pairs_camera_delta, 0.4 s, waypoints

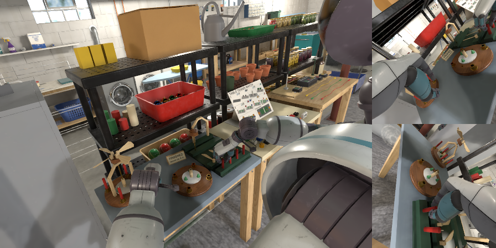R 201 199 1105, 8 67 73, -99 12 0, 2, tips 21 41 154, 24 72 156, 9 54 93. L -135 269 869, -8 73 68, 9 68 -72, 16, tips 21 -33 153, 23 -84 155, 9 -54 93. Base. Camera 1546, -11 -88 -46

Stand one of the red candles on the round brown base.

R: position x=-1 y=-8 z=-4 grip=-2 thumb thumb_x=+1 thumb_y=+13 thumb_z=-4 index index_x=+2 index_y=-12 index_z=-4 middle middle_x=+0 middle_y=+0 middle_z=-7 | L: position x=+0 y=+0 z=+0 grip=+1 thumb thumb_x=+0 thumb_y=+0 thumb_z=+0 index index_x=+0 index_y=+0 index_z=+0 middle middle_x=+0 middle_y=+0 middle_z=+0 | base forward=+1 left=+0 turn_left=+0.0
